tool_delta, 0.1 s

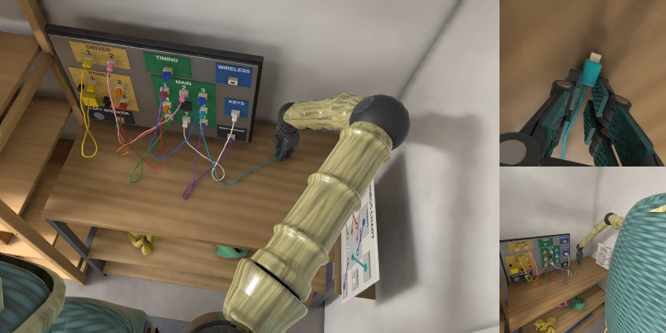R 220 1161 768, 4 100 3, 47 0 -88, 15. Camera 1954, 7 85 52, 100 -8 0

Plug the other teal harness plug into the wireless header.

R477523467500501491485
